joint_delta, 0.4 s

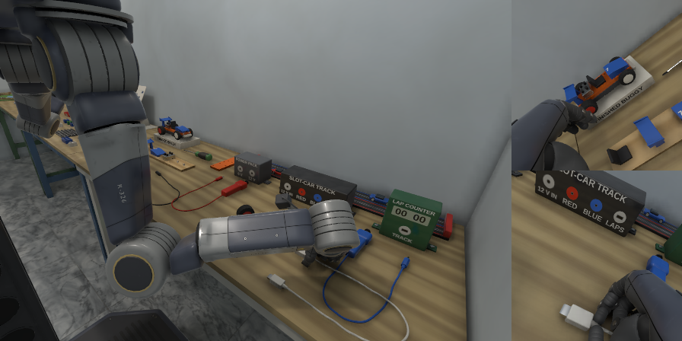R joints 90 22 -38 83 51 -86 -45, 367 -465 -5, 0 26 -97, 100 0 0, 0, tips 18 37 105, 19 53 107, 6 44 65, -10 40 58, -21 40 53. L joints 80 53 -36 85 55 -94 -26, 426 538 196, 0 0 -100, -100 0 0, 96, tips 15 12 123, 21 -106 124, 4 -106 125, -13 -107 122, -28 -104 102. Torso joints 584. Base. Camera -59 -620 414, 72 56 -41, 62 -78 4

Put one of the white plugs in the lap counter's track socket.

R500501501506500494504500t500503498i500498499m500501498r499503498l500500499 B500500500
